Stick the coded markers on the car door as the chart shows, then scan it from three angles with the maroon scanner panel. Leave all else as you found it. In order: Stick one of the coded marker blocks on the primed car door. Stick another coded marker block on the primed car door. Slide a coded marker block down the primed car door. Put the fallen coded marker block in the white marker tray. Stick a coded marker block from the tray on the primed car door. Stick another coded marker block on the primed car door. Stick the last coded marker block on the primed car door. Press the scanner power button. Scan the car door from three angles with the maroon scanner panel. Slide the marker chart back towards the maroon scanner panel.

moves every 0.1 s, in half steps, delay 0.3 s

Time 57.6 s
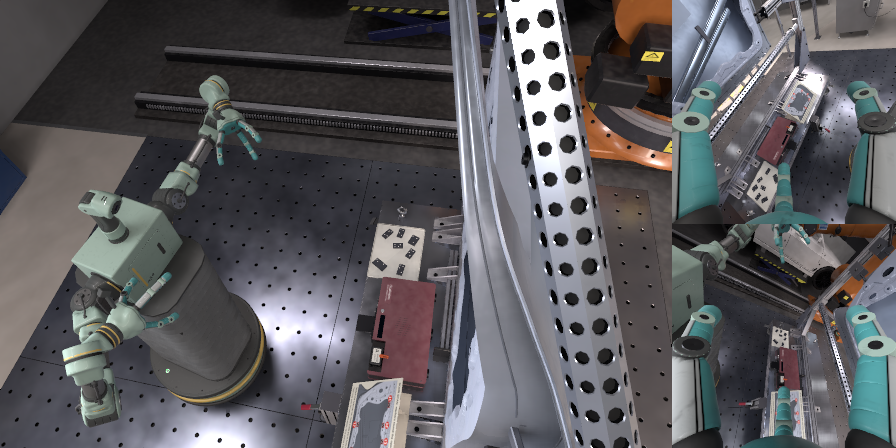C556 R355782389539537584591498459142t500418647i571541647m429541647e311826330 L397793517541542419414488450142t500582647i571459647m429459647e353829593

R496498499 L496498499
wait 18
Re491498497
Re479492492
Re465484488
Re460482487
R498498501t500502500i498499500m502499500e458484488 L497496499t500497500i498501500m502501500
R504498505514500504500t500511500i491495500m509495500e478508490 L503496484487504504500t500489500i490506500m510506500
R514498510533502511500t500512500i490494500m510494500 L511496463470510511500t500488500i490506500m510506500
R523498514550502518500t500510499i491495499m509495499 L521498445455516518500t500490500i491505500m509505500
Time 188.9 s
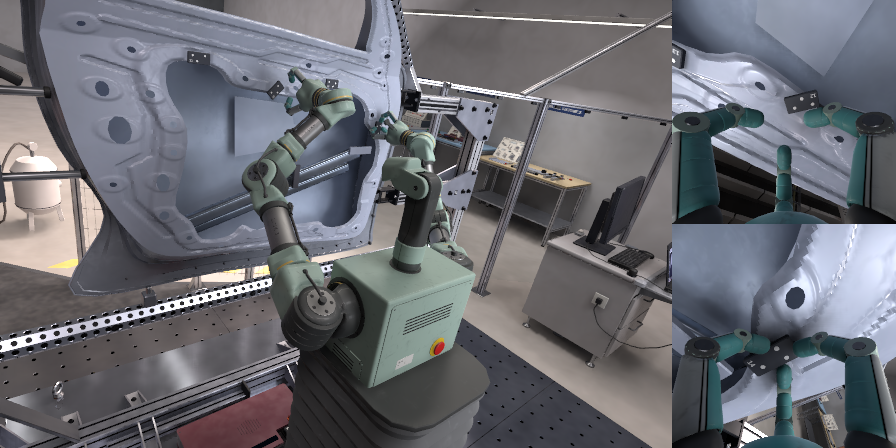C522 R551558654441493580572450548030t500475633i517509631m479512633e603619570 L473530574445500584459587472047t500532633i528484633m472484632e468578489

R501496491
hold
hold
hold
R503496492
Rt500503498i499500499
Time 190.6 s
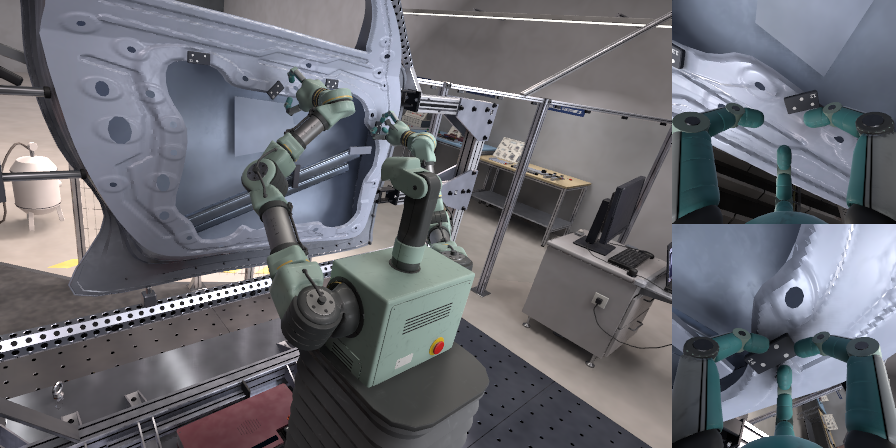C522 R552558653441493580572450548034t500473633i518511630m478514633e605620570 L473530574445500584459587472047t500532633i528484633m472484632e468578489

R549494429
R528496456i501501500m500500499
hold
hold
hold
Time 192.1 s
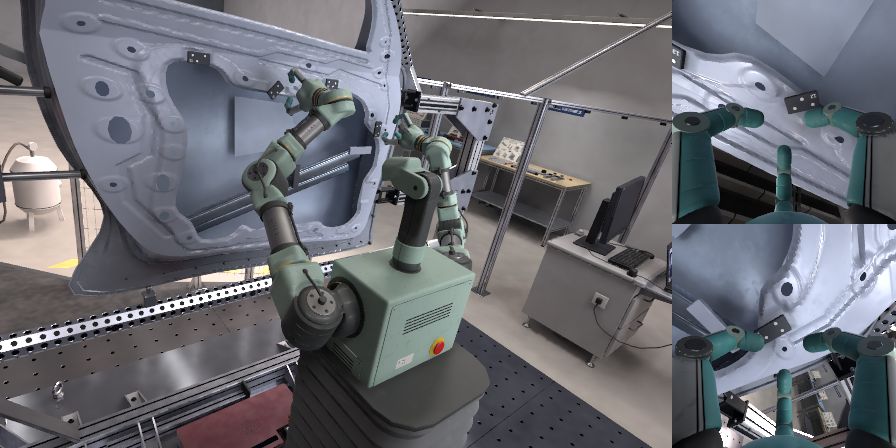C522 R562558640441493580572450548047t500468632i527515632m473516632e618624567 L473530574445500584459587472047t500532633i528484633m472484632e468578489

L487500494510500487500t500496500i496502500m504502500
L475502494520498472500t500489500i490506500m510506500
L462504493527498460500i490506500m510506500e486520503
L460502492529496457500t500490500i490506500m510506500e486520500
L459502491531498458500t500499499i498501499m502501499
L459502491531496458500t500495497i493504495m507504495
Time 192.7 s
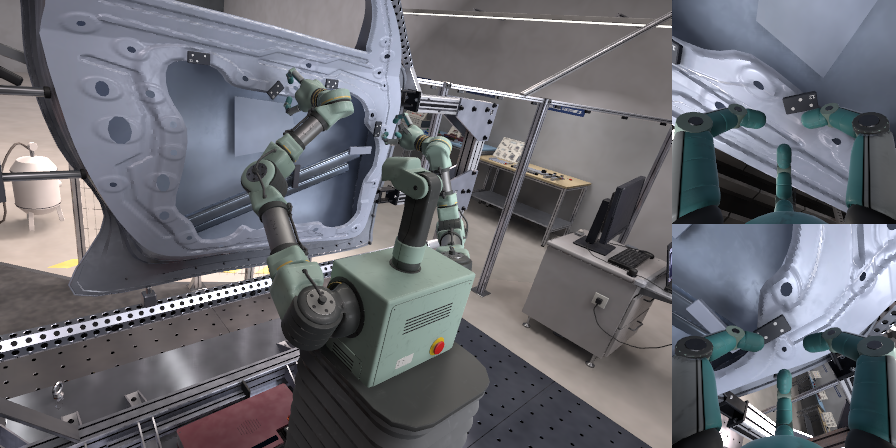C522 R562558640441493580572450548047t500468632i527515632m473516632e618624567 L471531574445500583464590476039t500527633i524486633m476486633e467579489

L459502491531498458500t500498500i497502500m503502500
L459504493529496457500
L460504492531498458500i501499502m499499502
L459504493531496458500t500495497i494503496m506503496
L460504492531498458500t500498500i499500500m501500500
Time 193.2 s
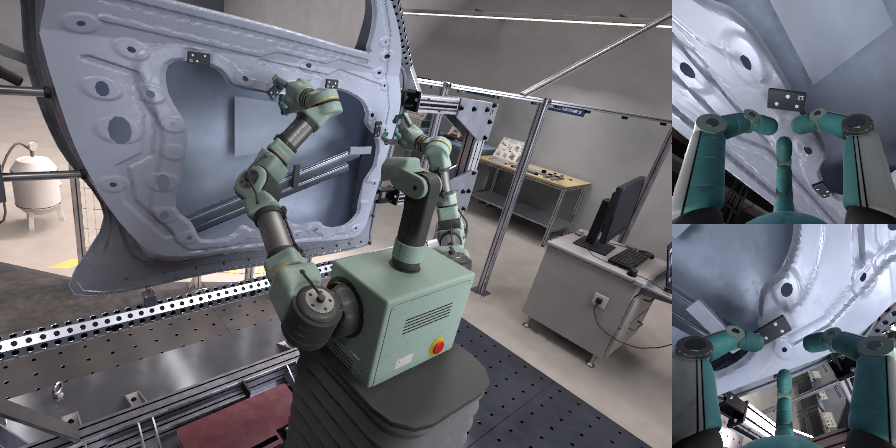C522 R561558640441493580572450548047t500468632i527515632m473516632e618624567 L463532574443499582493600496016t500517631i513492630m487493630e464583489

L459502493529496457500t500497499i496503498m504502498
L461502495528498459500t500501502i502499503m498499503
L462502497527498460500i502499502m498499502e496512502
L467502503521498473500e492506497
L470500510e495498497
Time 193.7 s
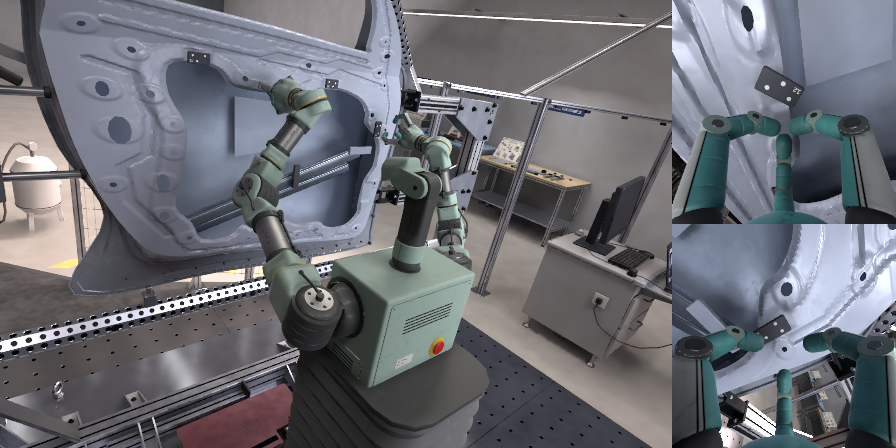C522 R561558640441493580572450548047t500468632i527515632m473516632e618624567 L454533573442500581524596518010t500514631i511494631m489494631e462588491

L478498512
L485496512
L492498509500500500500
L494498506
L499498502
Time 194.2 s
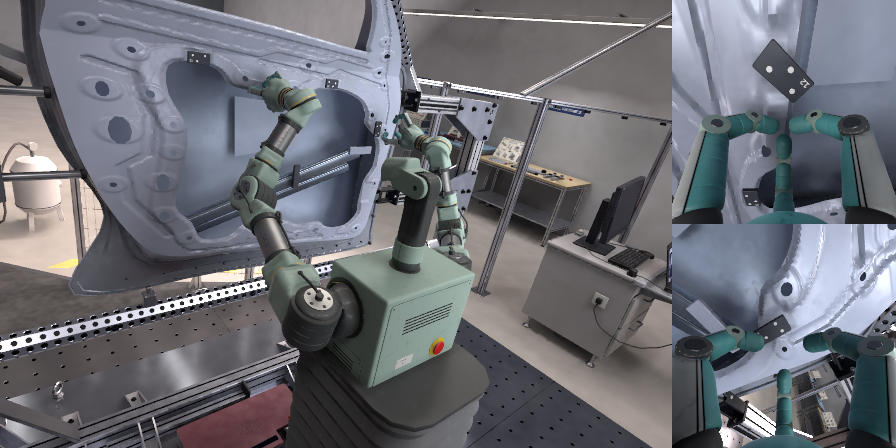C522 R561558640441493580572450548047t500468632i527515632m473516632e618624567 L447534576440500580540587530013t500515633i513493633m488493633e462589491

L503498499
L506498499
L507498500
L506498501
L509498501
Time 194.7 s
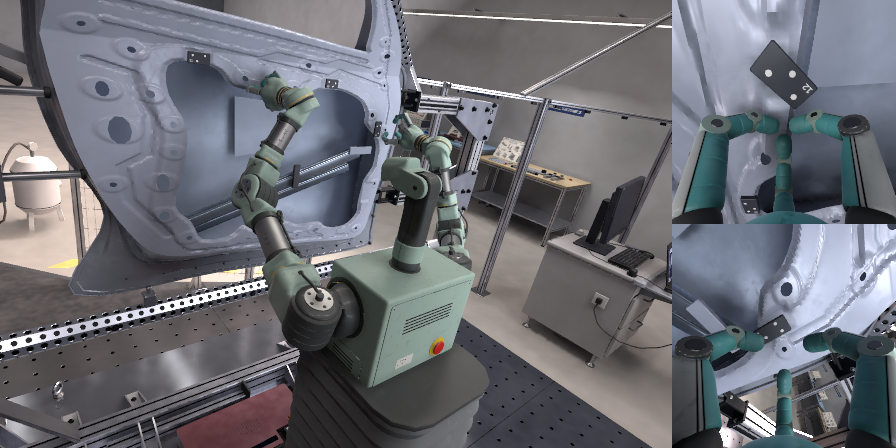C522 R562558640441493580572450548047t500468632i527515632m473516632e618624567 L446534578440500580540587530013t500515633i513493633m488493633e462589491

L509498501
L509498501
L507498500
L507496500
L509496501
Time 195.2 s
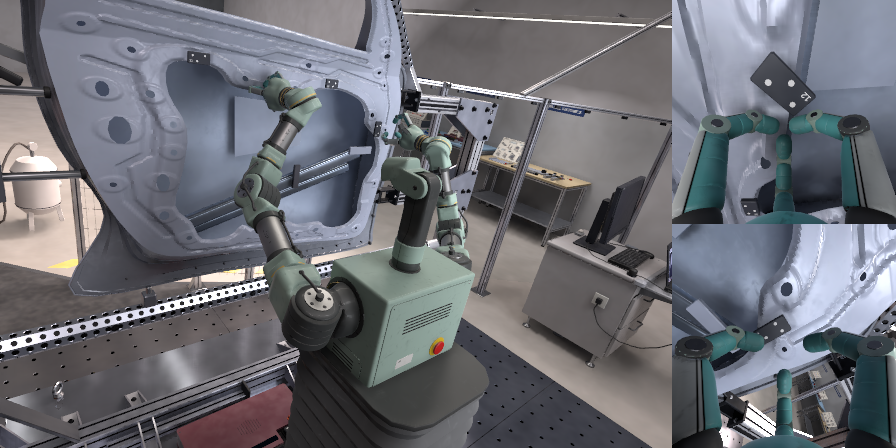C522 R562558640441493580572450548047t500468632i527515632m473516632e618624567 L448534579440500580540587530013t500515633i513493633m488493633e464588491

L511496502
L514498504
L512498503
L510498504
L506496501
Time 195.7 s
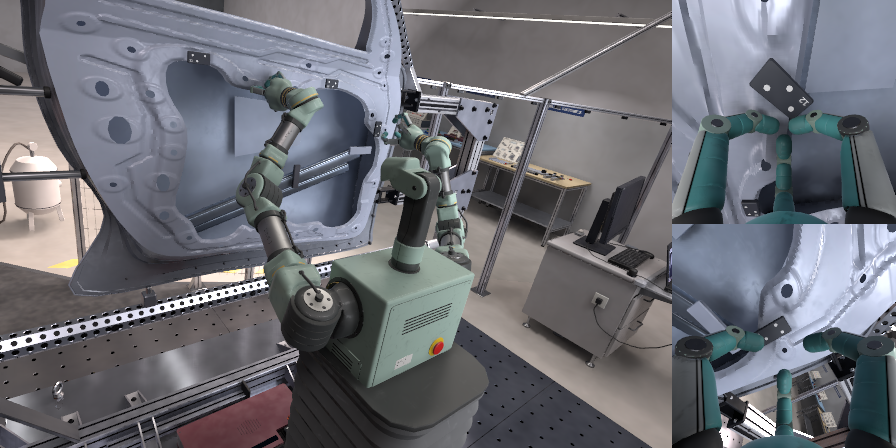C522 R561558640441493580572450548047t500468632i527515632m473516632e618624567 L449534580440500580540587530013t500515632i513493633m488493633e465588492

hold
hold
L501498494
L505498489
L518496476
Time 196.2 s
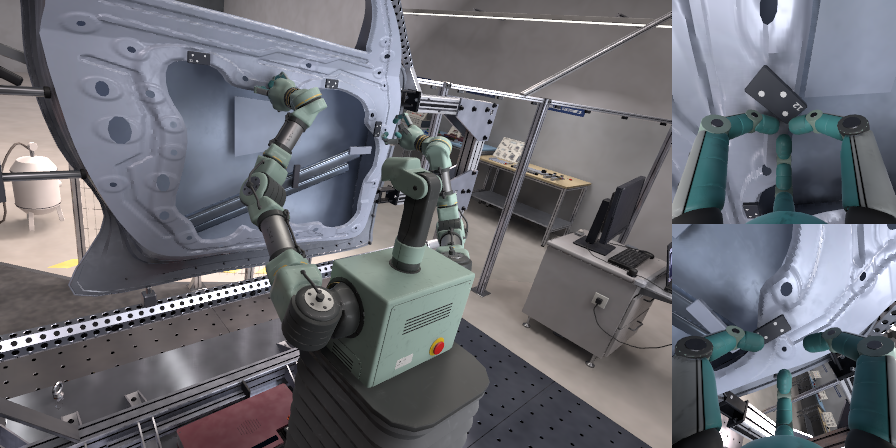C522 R561558640441493580572450548047t500468632i527515632m473516632e618624567 L451534581440500580540587530013t500515632i513493633m488493633e467587492

L539494463
L581484457
L611478461e558486520
L598478472
hold
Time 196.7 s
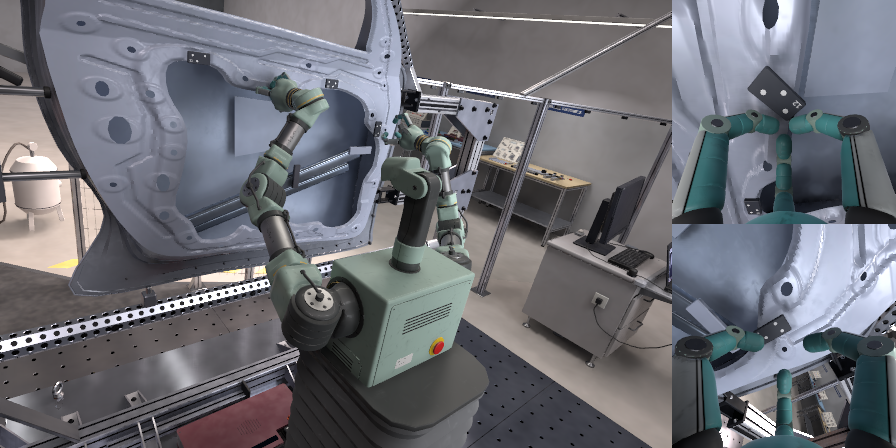C522 R561558641441493580572450548047t500468632i527515632m473516632e618624567 L454534579440500580540587530013t500515633i513493633m488493633e467588493

L517496492
hold
hold
hold
L501496494
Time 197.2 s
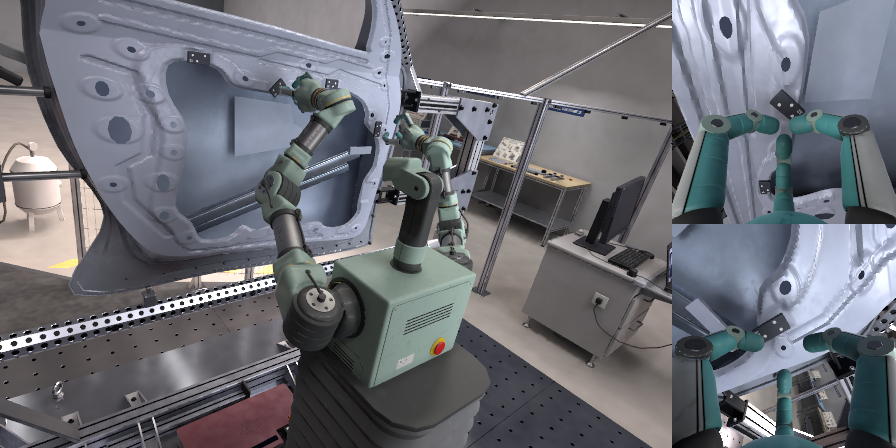C522 R562558640441492580572450548047t500468632i527515632m473516632e617624567 L470531574440500580540587530013t500515633i513493633m487493633e475586496

hold
L506494494
L503496495
hold
L498498496
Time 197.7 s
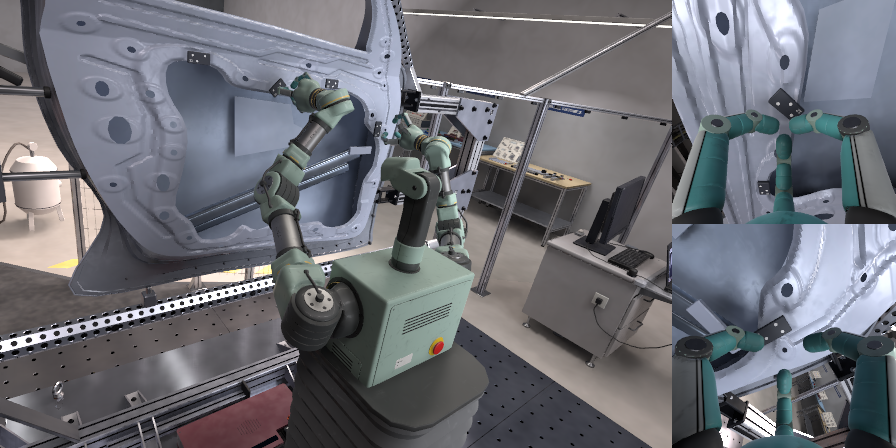C522 R561558640441493580572450548047t500468632i527515632m473516632e618624567 L469531574440500580540587530013t500515633i513493633m487493633e475586496

hold
hold
hold
L504498490t500508500i507496500m493496500
L506498487t500516500i515491500m485491500
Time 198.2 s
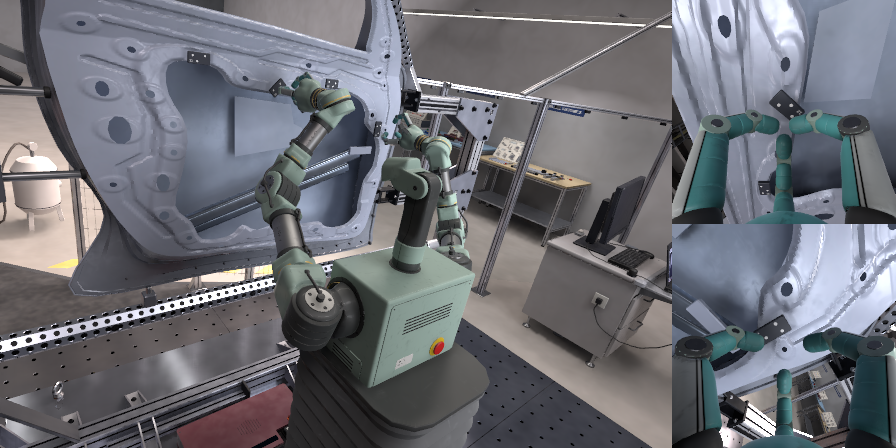C522 R561558640441493580572450548047t500468632i527515632m473516632e617624567 L469531575440500580540587530013t500515633i513493633m487493633e475586496

L507498485t500515501
L506498487m491495500
L505498489t500503500
L502498489
L502498489t500500499
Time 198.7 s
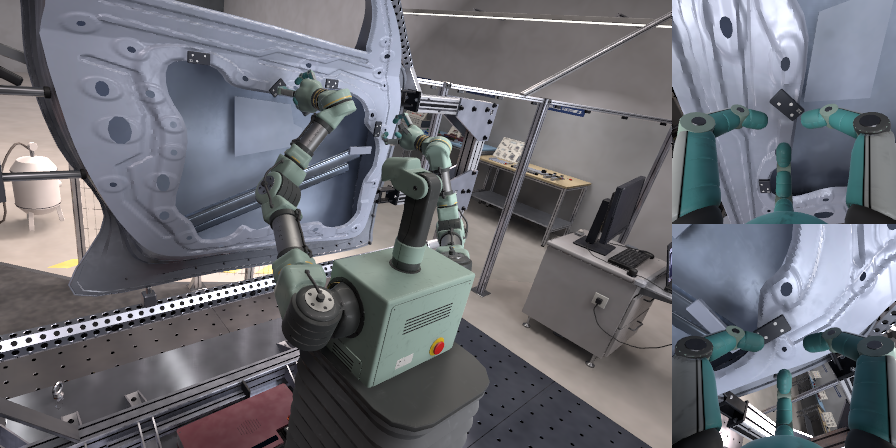C522 R562558640441493580572450548047t500468632i527515632m473516632e618624567 L470531574440500580540587530043t500530633i525485633m475485633e475586496

L502498489
L504498490
L504498490
L504496490
L504496490
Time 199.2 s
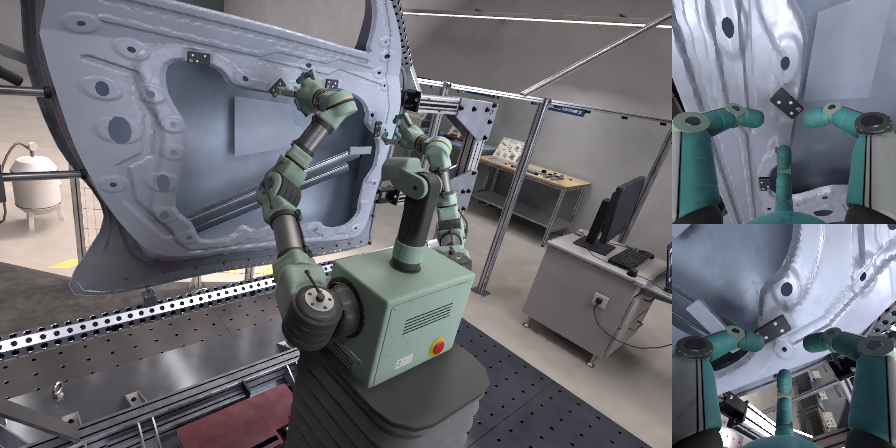C522 R561558640441493580572450548047t500468632i527515632m473516632e617624567 L471531572440500580540587530047t500532633i528484633m473484633e476587496

hold
L501498491
L500498493
hold
hold
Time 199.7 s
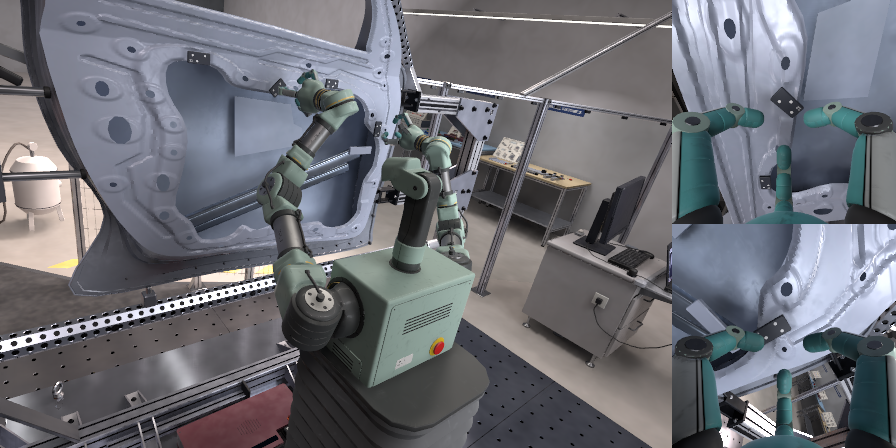C522 R562558640441493580572450548047t500468632i527515632m473516632e617624567 L472531572440500580540587530047t500532633i528484633m473484633e476587496

hold
hold
L499498494
L496500495
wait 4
L486498496t500493500i494504500m507504500
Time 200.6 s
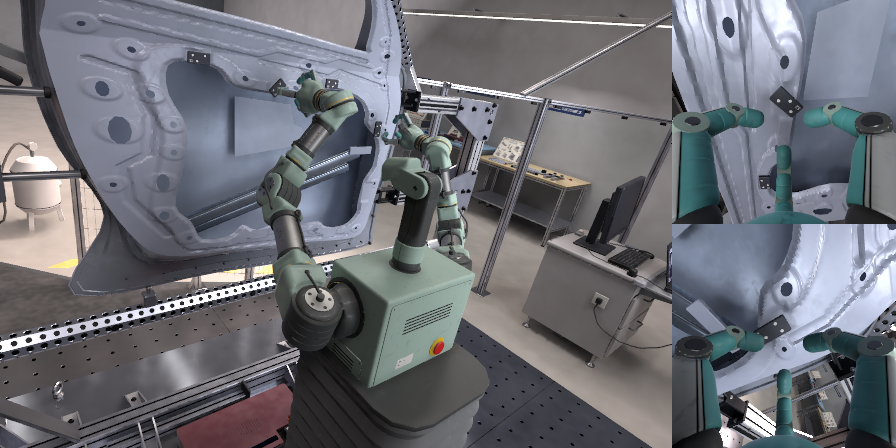C522 R562558640441493580572450548047t500468632i527515632m473516632e617624567 L471531572440500580540587530047t500532633i528484633m473484633e476587496

L473498497t500489500i490506500m510506500
L462500497i489506500m511506500
L459500498t500492500i492504500
L459500498t500497498i496502497m504502497
L458498500t500501500i497502500m503502500
L461500499t500498500i497502500m503502500
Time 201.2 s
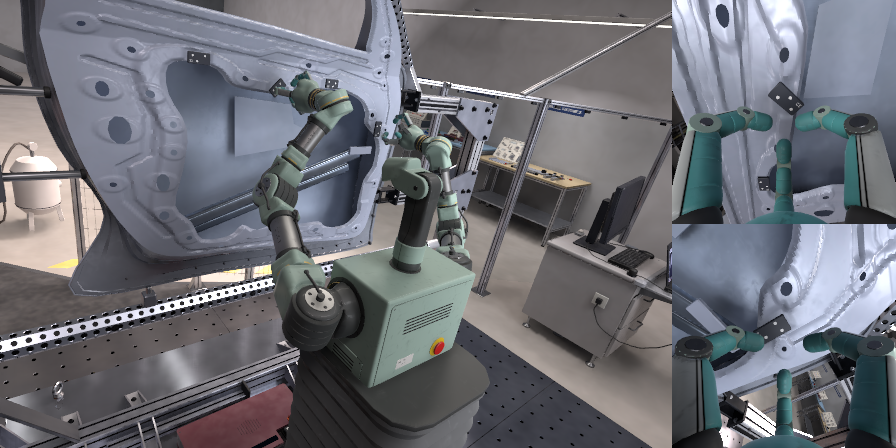C522 R562558640441493580572450548047t500468632i527515632m473516632e617624567 L467531572440500580540587530026t500521633i518489633m482490633e474588496

L461500499t500497501m502501501
L461500499t500496500
L458500500t500497498i495503497m505503497
L458500500t500493495i489507492m511507492
L458500502t500499499i498501499m502501499e475496487
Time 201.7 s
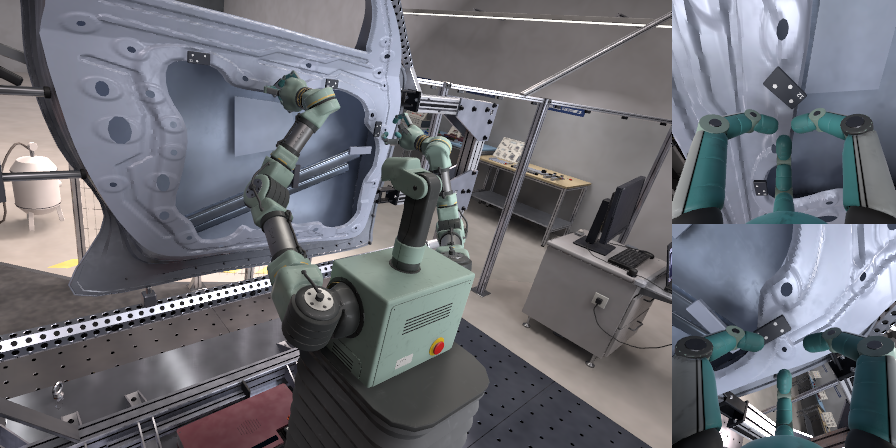C522 R562558640441493580572450548047t500468632i527515632m473516632e618624567 L459532573440500580540587530016t500517632i513492632m487492632e469589494

L465498507t500501502i504497503m496497503
L471498513
L479498515t500501502
L484498514
L489496510
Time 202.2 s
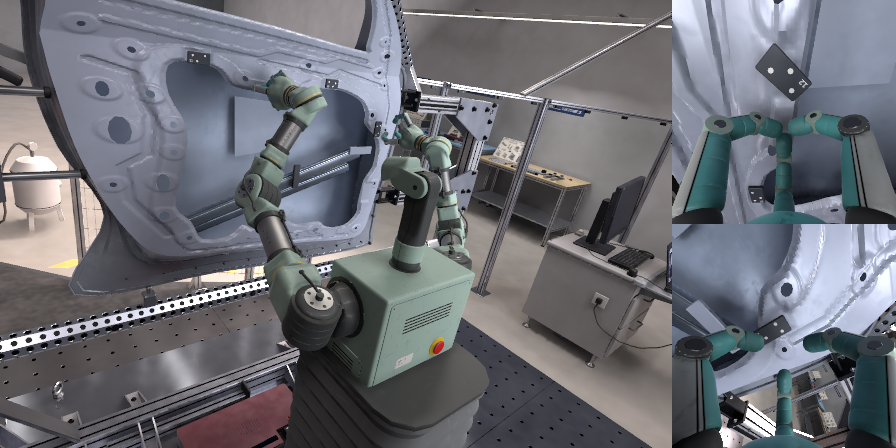C522 R561558640441493580572450548047t500468632i527515632m473516632e618624567 L450532575440500580540587530010t500514631i510494631m490494631e464588492

L492496505
L499498502
L503498499
L506498499
L507498500
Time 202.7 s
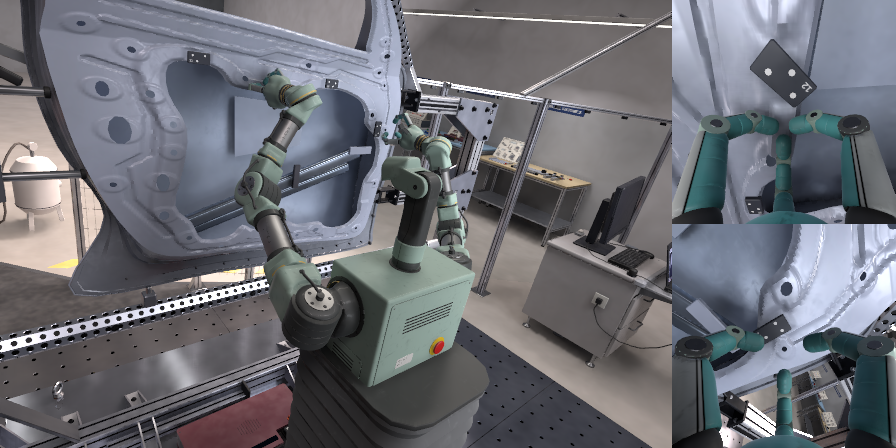C522 R562558641441493580572450548047t500468632i527515632m473516632e618624567 L448532578440500580540587530013t500515633i512492632m488492632e464587491

L509498501
L509498501
L509498501
L507498500
L507498500
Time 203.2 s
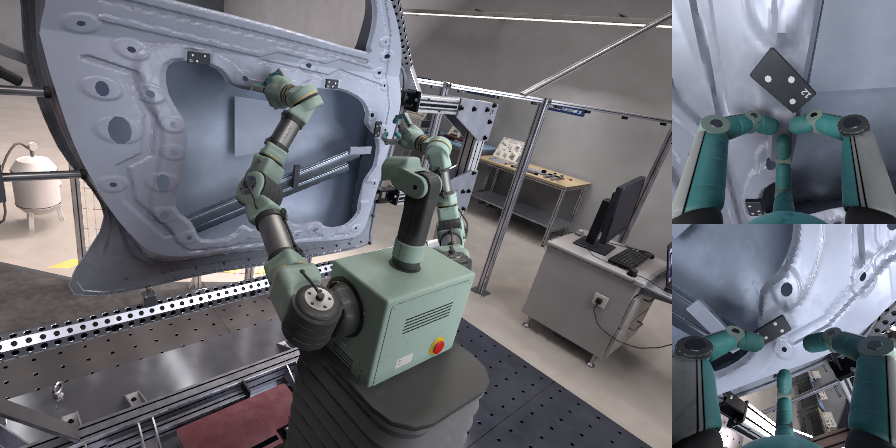C522 R562558640441493580572450548047t500468632i527515632m473516632e618624567 L449532579440500580540587530013t500515633i512492632m488492632e465586491

L506498501
L508498503
L510496504
L511496502t500501501
hold
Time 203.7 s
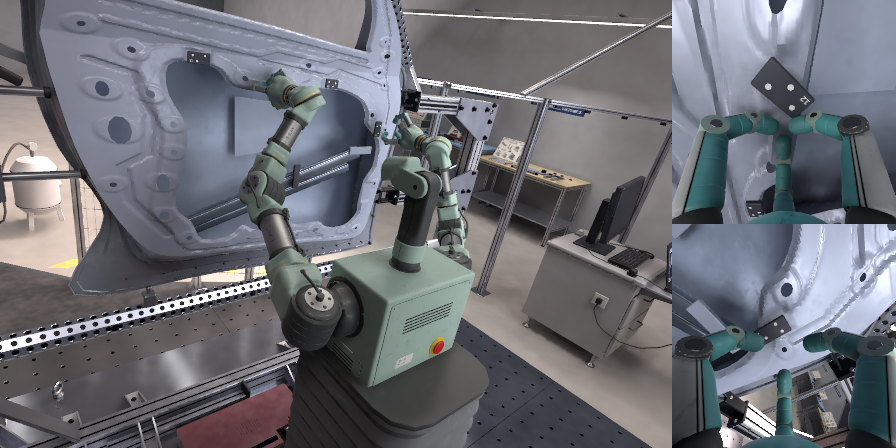C522 R561558640441493580572450548047t500468632i527515632m473516632e618624567 L450532580440500580540587530013t500514632i512492632m488492632e466586492

L505498496
L502498489
L513498475
L533496462
L580494455
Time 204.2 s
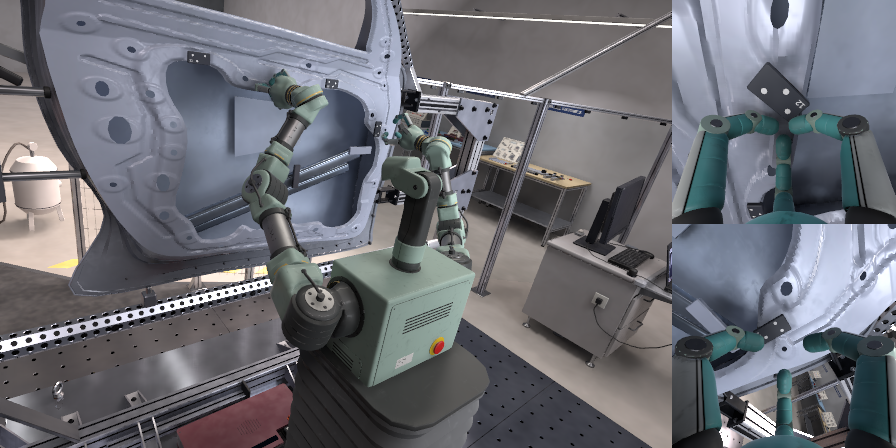C522 R562558641441493580572450548047t500468632i527515632m473516632e618624567 L452532581440500580540587530013t500515633i512492632m487492632e468585492

L614490461e554498522
L602490472
L562492484
hold
hold
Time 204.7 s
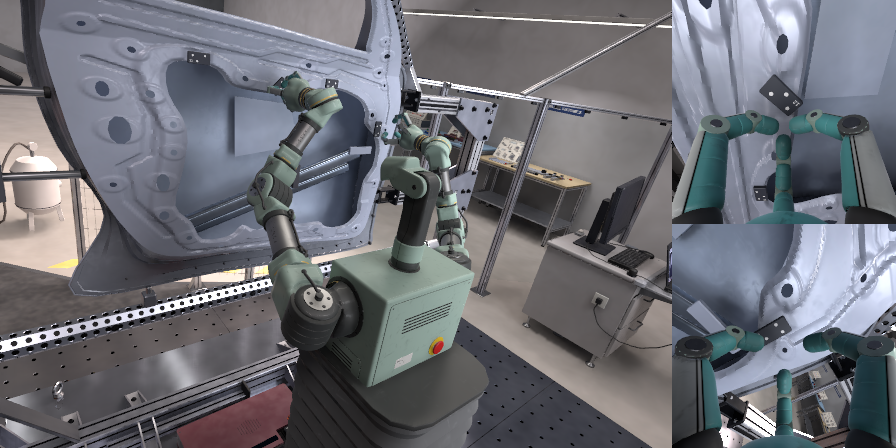C522 R561558640441493580572450548047t500468632i527515632m473516632e618624567 L464531575441500581540587530014t500515633i512492632m487492632e471588495

hold
hold
L501496494
hold
L509494494
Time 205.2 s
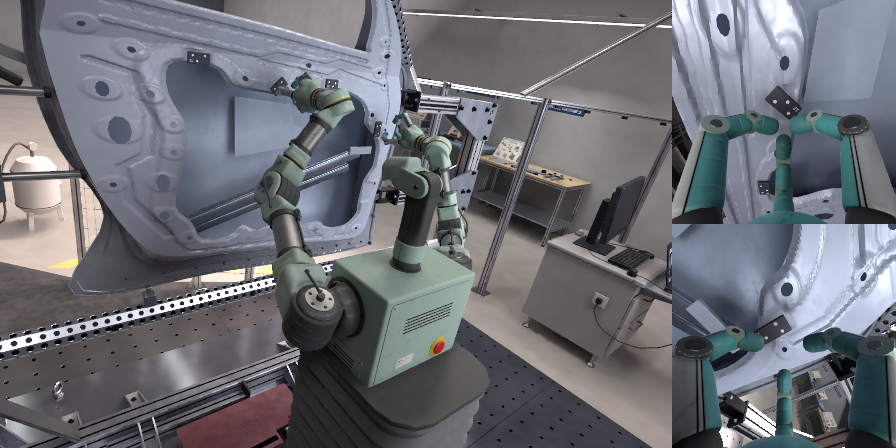C522 R561558640441493580572450548047t500468632i527515632m473516632e617624567 L469531574440500580540587530014t500515633i512492632m487492632e475587496

hold
hold
hold
L501498491t500502500i503499501m497499501
L504498486t500511500i510495500m490495500
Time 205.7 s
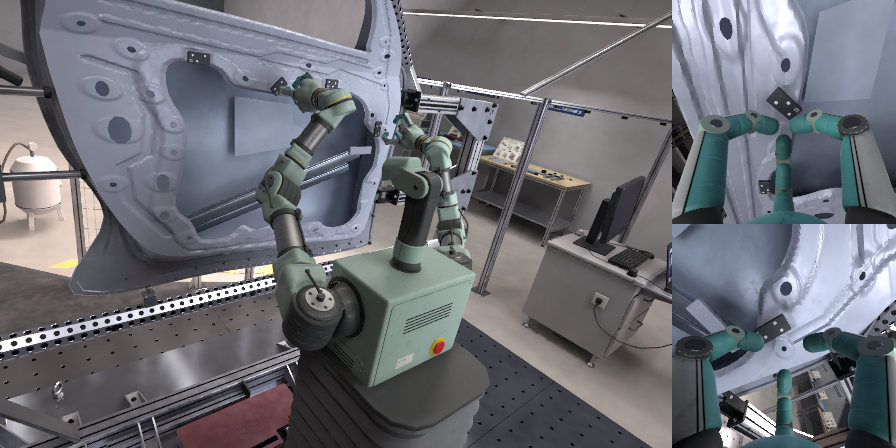C522 R562558640441493580572450548047t500468632i527515632m473516632e618624567 L470531574440500580540587530014t500515633i512492632m487492632e475586496

L508498486t500516501i514492500m486492500
L506498487t500513501
L505498489
L502498489t500502499
L502498489
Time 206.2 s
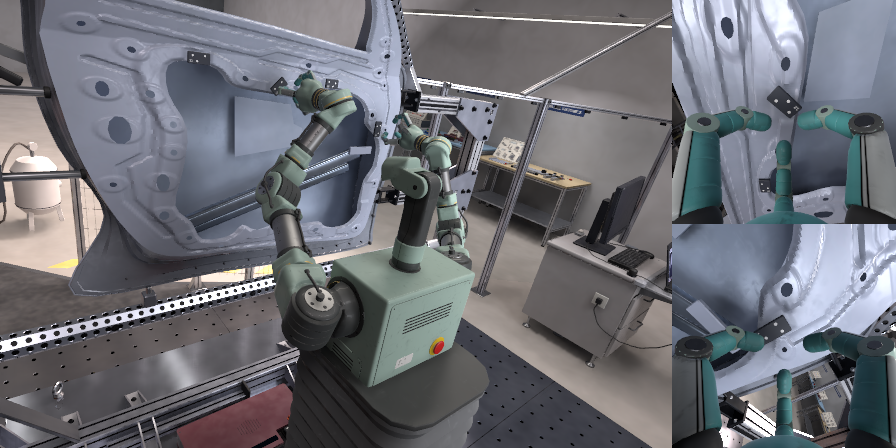C522 R561558640441493580572450548047t500468632i527515632m473516632e618624567 L471531573440500580540587530041t500530634i524486632m476486632e476587496

L502496489
L504496490
L505496489
hold
L504498490
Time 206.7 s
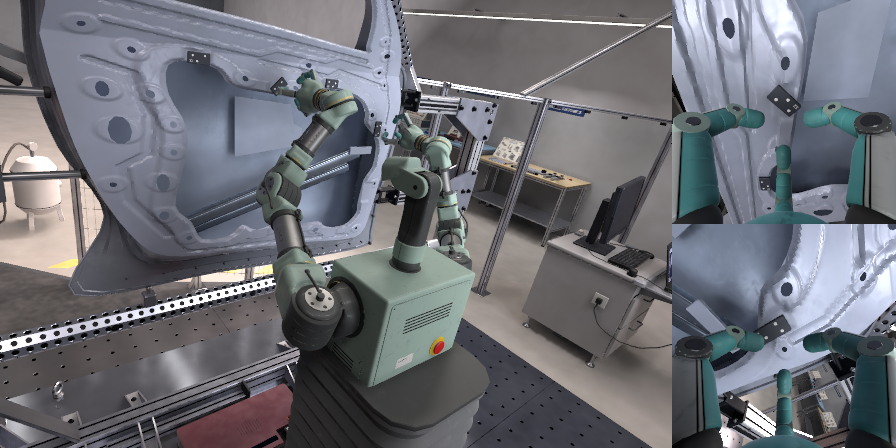C522 R561558640441493580572450548047t500468632i527515632m473516632e618624567 L471531572440500580540587530047t500532633i527484632m473484632e476587496

hold
hold
hold
hold
hold
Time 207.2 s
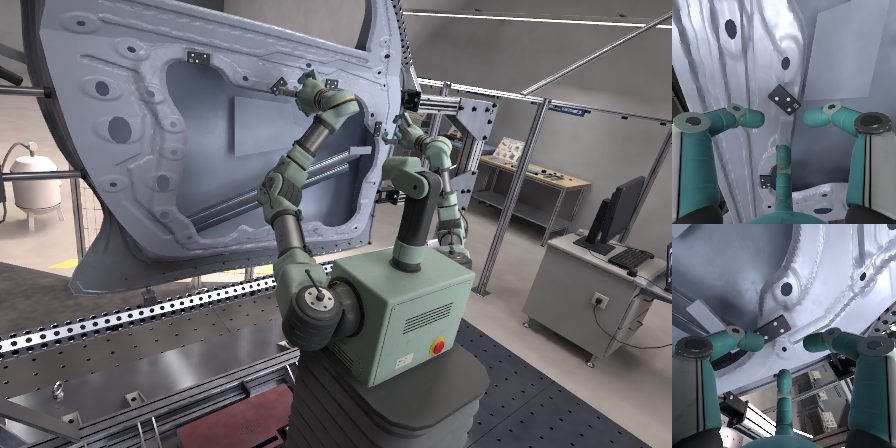C522 R561558640441493580572450548047t500468632i527515632m473516632e618624567 L472531571440500580540587530047t500532633i527484632m473484632e476587497

L499498494
L497500493
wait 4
L488494516494500510500
L476492535486502519500
L463490552481500526500
L459490554479500527500
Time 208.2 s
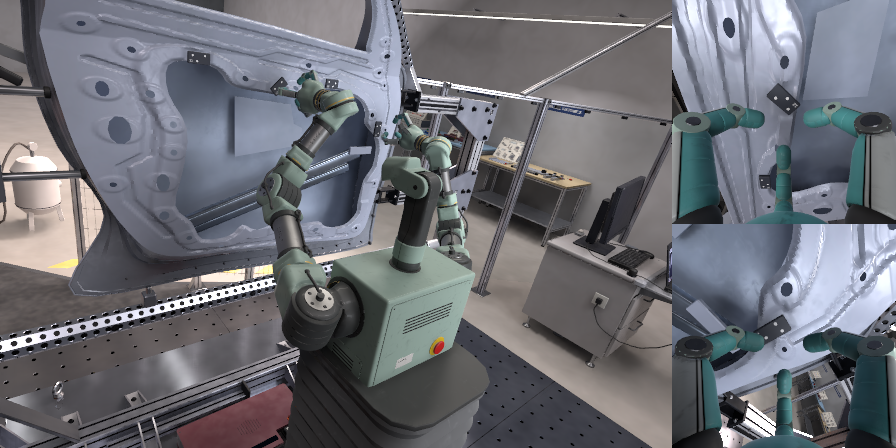C522 R561558640441493580572450548047t500468632i527515632m473516632e618624567 L472531571440500580540587530047t500532633i527484632m473484632e476588497

L462490549483500523500
L467490541487502518500
L474494531494502510500
L478496524
L482498517
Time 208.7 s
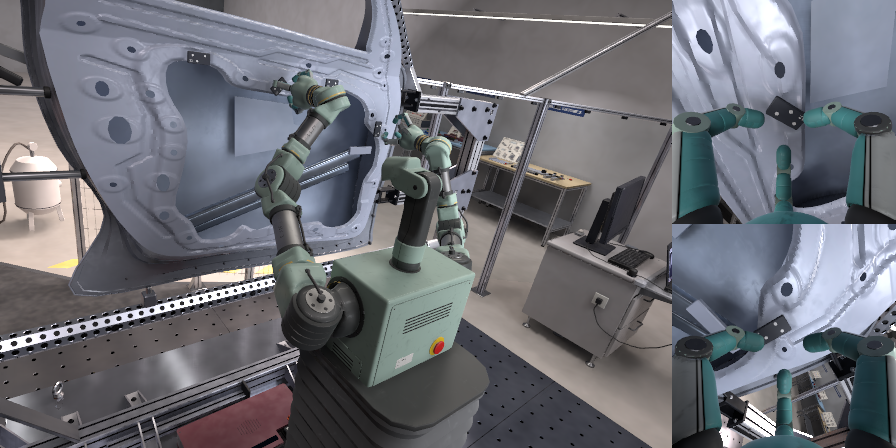C522 R561558641441493580572450548047t500468632i527515632m473516632e618624567 L465529582440500580525595518047t500532633i527484632m473484632e476580493

L486498510
hold
L497498498
hold
hold
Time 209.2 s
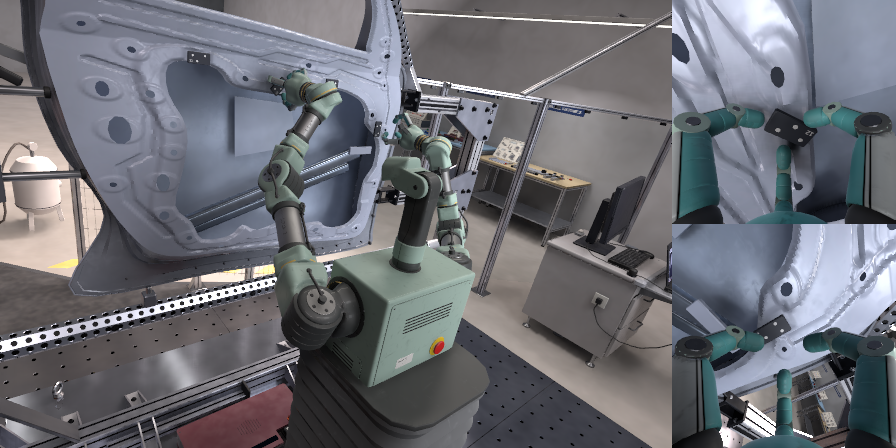C522 R562558640441493580572450548047t500468632i527515632m473516632e618624567 L461529588441500580522596516047t500532633i527484632m473484632e477578493

hold
L498500499t500496500i496503500m504503500
L497502501
Li496503500m504503500
L497500498t500495501i496502500m504502500
Li496502500m504502500
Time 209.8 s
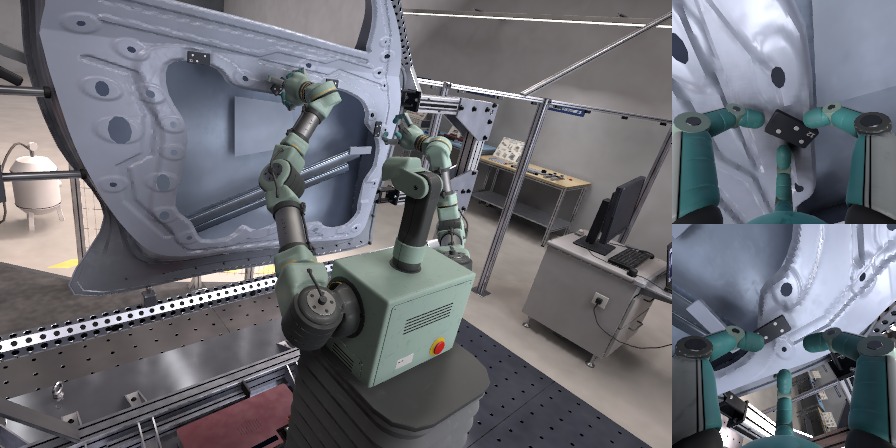C522 R562558640441493580572450548047t500468632i527515632m473516632e618624567 L461529588441500581522596516042t500529632i525485632m475485632e478578493

Li496502500m504502500
Lt500502501i499500500m501501500
L497500498499500502500t500499499i497502498m504502498
L497502498495500508500t500497498i495503497m506504496
L497502498487500518500
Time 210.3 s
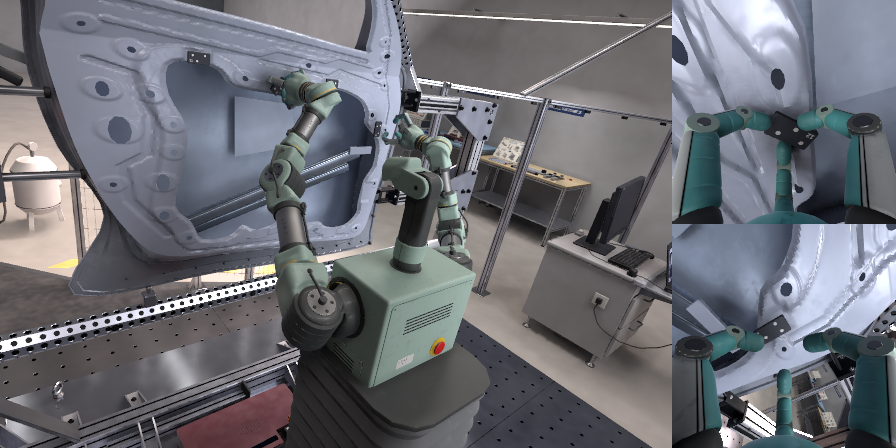C522 R562558640441493580572450548047t500468632i527515632m473516632e617624567 L461529588441500581522596516033t500525632i521488633m478488633e478578493

L497502498482500524500t500498499
L497504498480500528500i497503498
L495504497479498529500
L495506497478498528500e500492493
L493504496478498528500i500503499
L493504496479500527500
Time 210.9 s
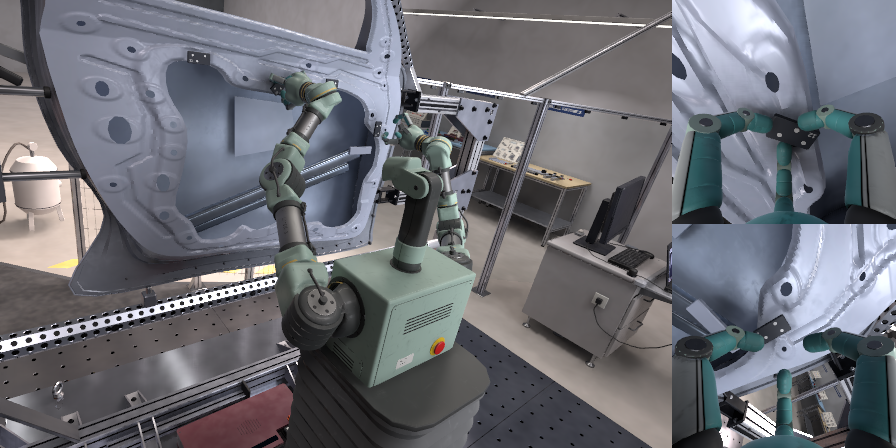C522 R562558640441493580572450548047t500468632i527515632m473516632e617624567 L461529589441500581511599508032t500525632i518488631m478488633e477577492

L493502496486500519500
hold
hold
Lt500497499i499501500m509501496
hold
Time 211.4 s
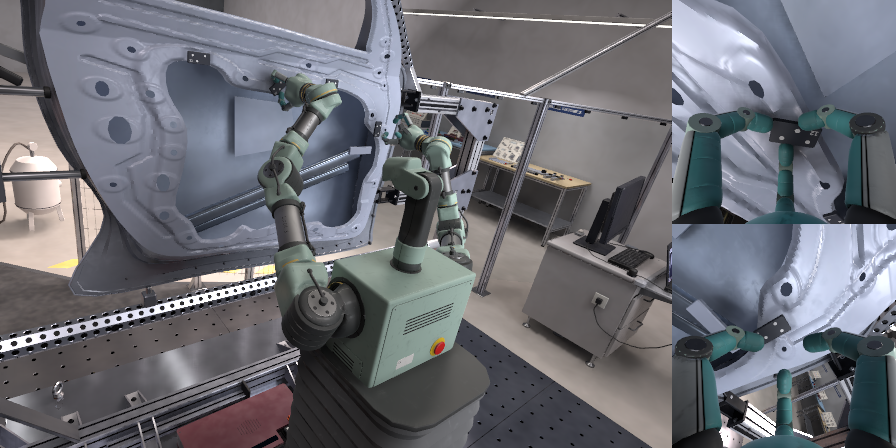C522 R562558640441493580572450548047t500468632i527515632m473516632e617624567 L461530589441500581492600494033t500526632i519489631m476489633e476576491

hold
L496500495499506506500t500499499i500501500m505501498
L499500494499514513500t500501500i500501500m500501500
L499500494497522520500t500502500i501499500m499500500
L500502493495526523500t500503500i503498500m498498500
L500502493491526525500t500504500i504498500m497497500
L500502493488522528500t500505501i506496501m497497501
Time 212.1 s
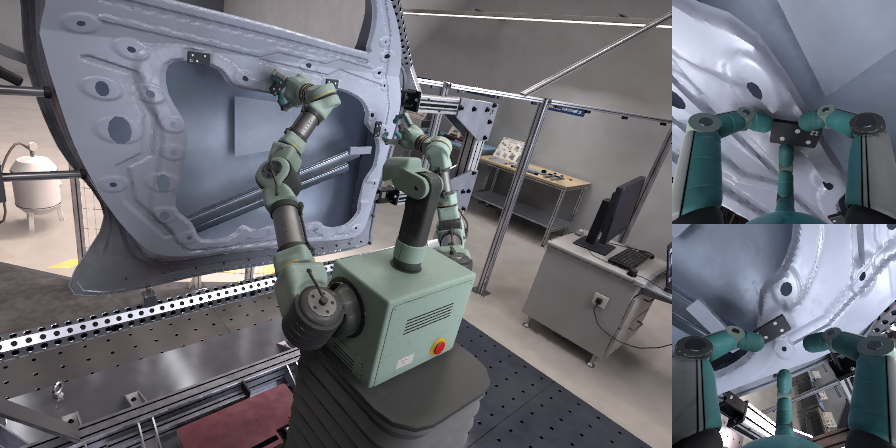C522 R562558640441493580572450548047t500468632i527515632m473516632e617624567 L461530589443499582488599493034t500526631i519489631m475489632e474577491

L501502494485514528500t500505501i505497501m498496501
L500502496483506527500t500503501i504497501m498496501
L502502497481502526500m498496501
L500502496479500527500t500499501m499497501
L500502496479500527500t500499500
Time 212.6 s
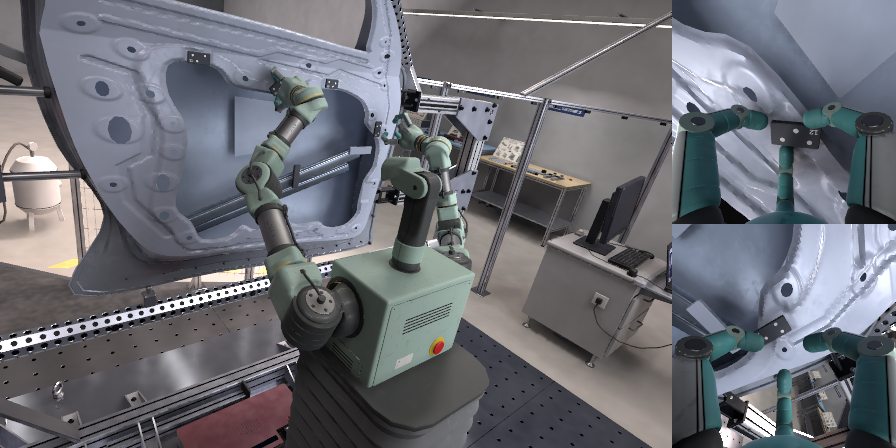C522 R561558640441493580572450548047t500468632i527515632m473516632e618624567 L462530589457496590470595490045t500532632i525486632m472487632e464580488

L499502494479500527500t500499500i501500500m500498501
L498500496481502526500
L498500496480502528500t500499500m502498501
L498500496480500528500m504497501
L497502498479500527500m506497500
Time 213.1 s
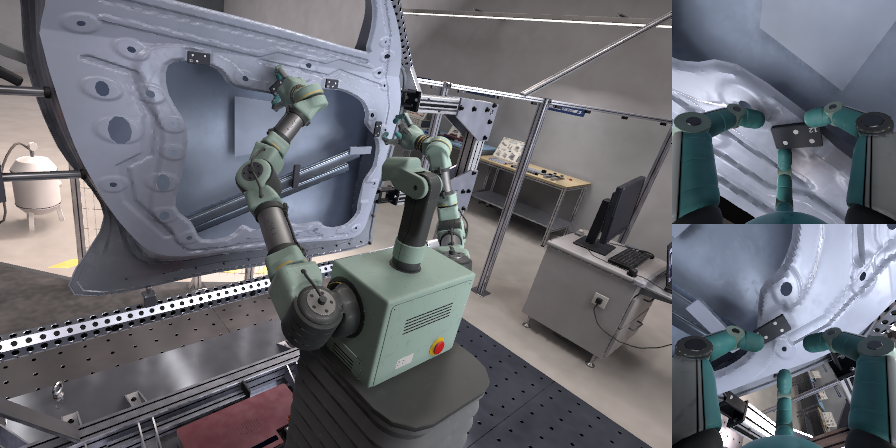C522 R562558640441493580572450548047t500468632i527515632m473516632e618624567 L462532589458500591452585478049t500532633i527484632m469484633e464577487

L497500498483500520500m509498500
Li498501499m510500499
Lt500499500i495503498m514503497
Lt500496500i492504497m517505495
L494502501t500495499i493504497m519506494
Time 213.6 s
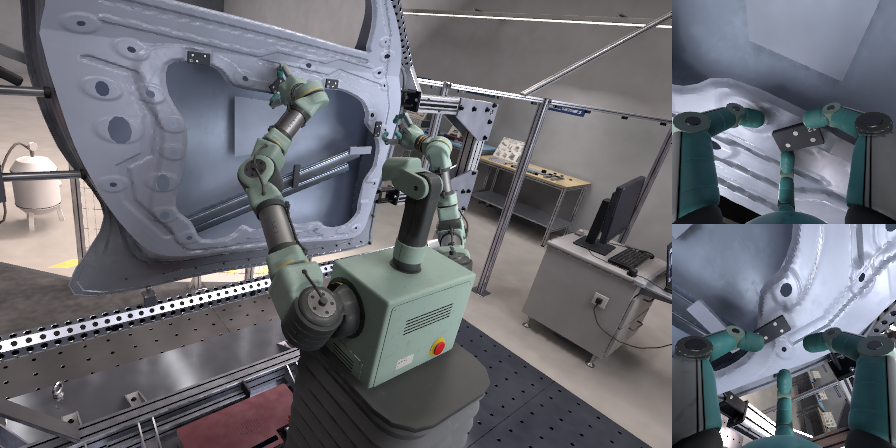C522 R562558640441492580572450548047t500468632i527515632m473516632e617624567 L463532588458504591439572468052t500531632i527484632m463484634e465575486

Lt500496499m518505494
L493502503502500504500t500493498i494504497m523509492
L493502503507502504500t500487494i488507492m530513485
L494502506512502507500t500485494i488507492m532514483
L494502506513502510500t500490497i496502498m529512487
